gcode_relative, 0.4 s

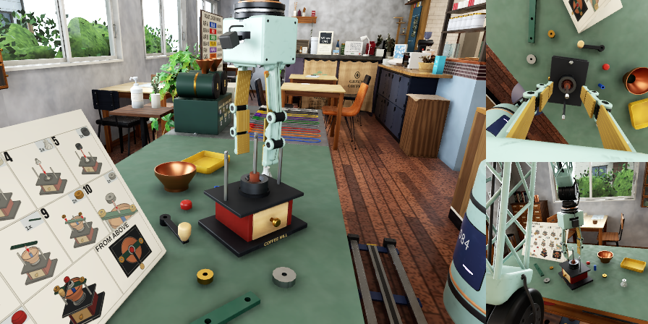R 592 41 183, -1 0 -100, 74 -67 -1, 77. Camera 503 674 380, 17 -93 -34, -98 -19 2

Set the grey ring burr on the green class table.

G91 G1 X-0.1 Y0.4 Z-50.4
